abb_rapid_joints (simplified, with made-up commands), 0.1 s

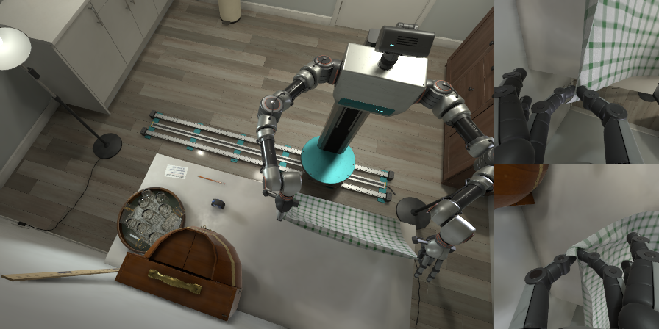R joints 99 30 -98 54 -90 74 24, 774 -262 1083, 34 0 -94, -94 0 -34, 0, tips 0 -9 145, 23 77 145, 0 7 148, -23 78 145. L joints 98 38 -96 78 84 -75 41, 774 327 1083, 34 0 -94, -94 1 -34, 0, tips 0 8 146, 23 -77 145, 0 -7 148, -23 -78 145. Torso joints 725. Base. Camera 1069 -283 2272, -37 -15 -92, -31 95 -3
T_ROB_R: MoveAbsJ [99.4,30.4,-97.7,54.0,-89.9,74.1,24.3], v10, fine, tool0;
T_ROB_R: g_MoveTo 0.0;
T_ROB_R: Set_thumb [0.0,-9.0,145.4];
T_ROB_R: Set_index [23.0,77.5,145.4];
T_ROB_R: Set_middle [0.0,7.3,147.7];
T_ROB_R: Set_ring [-23.0,77.5,145.4];
T_ROB_L: MoveAbsJ [98.2,38.1,-96.3,78.2,83.6,-74.6,41.0], v10, fine, tool0;
T_ROB_L: g_MoveTo 0.0;
T_ROB_L: Set_thumb [0.0,8.2,145.6];
T_ROB_L: Set_index [23.0,-77.4,145.0];
T_ROB_L: Set_middle [0.0,-6.6,147.7];
T_ROB_L: Set_ring [-23.0,-77.7,145.0];
Set_torso [724.5];
Set_base [0.0,0.0,0.0];

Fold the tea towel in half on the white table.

T_ROB_R: Set_thumb [0.0,19.0,128.8];
T_ROB_R: Set_index [23.0,77.4,145.5];
T_ROB_R: Set_middle [0.0,-34.2,117.9];
T_ROB_R: Set_ring [-23.0,77.4,145.4];
T_ROB_L: MoveAbsJ [98.2,38.1,-96.3,78.1,83.6,-74.6,40.9], v10, fine, tool0;
T_ROB_L: Set_thumb [0.0,-20.1,128.3];
T_ROB_L: Set_index [23.0,-78.0,144.9];
T_ROB_L: Set_middle [0.0,33.8,117.2];
T_ROB_L: Set_ring [-23.0,-78.4,145.0];
Set_base [0.0,0.2,0.0];
